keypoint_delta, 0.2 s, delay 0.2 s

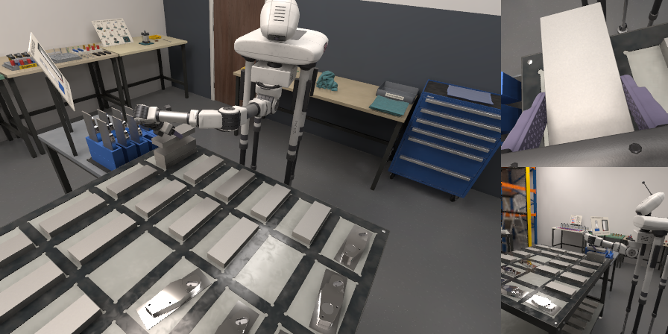R -334 679 1206, 39 71 59, 83 0 -56, 75. Base. Camera 820, 4 58 81, 100 -6 0

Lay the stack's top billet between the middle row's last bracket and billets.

R517498482494501496484500518 B500500500
